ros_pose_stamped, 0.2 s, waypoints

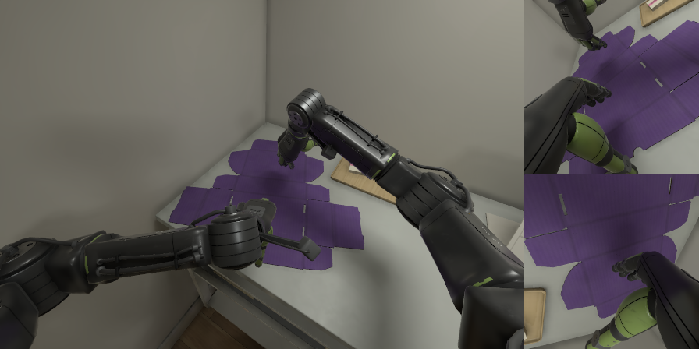R 618 -295 112, 44 -65 -61, 9 71 -70, 96, tips 15 -12 123, 21 106 124, 4 106 125, -13 107 122, -28 104 102. L 391 -107 96, 10 -5 -99, -88 46 -12, 96, tips 15 12 123, 21 -106 124, 4 -106 125, -13 -107 122, -28 -104 102. Base. Head -15 44. Camera 103 -23 570, 70 -19 -69, -26 -96 0
right_pose: {position: {x: 0.6179, y: -0.2954, z: 0.1120}, orientation: {x: -0.048, y: 0.897, z: -0.377, w: 0.227}}
right_gripper: {position: 0.0960}
right_thumb: {thumb_x: 0.0150, thumb_y: -0.0120, thumb_z: 0.1231}
right_index: {index_x: 0.0211, index_y: 0.1057, index_z: 0.1242}
right_middle: {middle_x: 0.0040, middle_y: 0.1064, middle_z: 0.1253}
right_ring: {ring_x: -0.0125, ring_y: 0.1067, ring_z: 0.1216}
right_little: {little_x: -0.0281, little_y: 0.1044, little_z: 0.1022}
left_pose: {position: {x: 0.3910, y: -0.1072, z: 0.0958}, orientation: {x: -0.518, y: 0.854, z: -0.050, w: 0.030}}
left_gripper: {position: 0.0960}
left_thumb: {thumb_x: 0.0150, thumb_y: 0.0120, thumb_z: 0.1231}
left_index: {index_x: 0.0211, index_y: -0.1057, index_z: 0.1242}
left_middle: {middle_x: 0.0040, middle_y: -0.1062, middle_z: 0.1253}
left_ring: {ring_x: -0.0126, ring_y: -0.1069, ring_z: 0.1215}
left_little: {little_x: -0.0282, little_y: -0.1044, little_z: 0.1022}
base: {forward: 0.0000, left: 0.0000, turn_left: 0.000}
head: {pan: -0.266, tilt: 0.761}

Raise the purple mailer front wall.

right_pose: {position: {x: 0.5926, y: -0.3094, z: 0.1061}, orientation: {x: 0.063, y: 0.943, z: -0.290, w: 0.150}}
right_thumb: {thumb_x: 0.0149, thumb_y: -0.0120, thumb_z: 0.1231}
right_index: {index_x: 0.0211, index_y: 0.1056, index_z: 0.1243}
right_ring: {ring_x: -0.0126, ring_y: 0.1067, ring_z: 0.1216}
left_pose: {position: {x: 0.3912, y: -0.1070, z: 0.0957}, orientation: {x: -0.518, y: 0.854, z: -0.050, w: 0.029}}
base: {forward: 0.0002, left: 0.0000, turn_left: 0.000}
head: {pan: -0.264, tilt: 0.761}
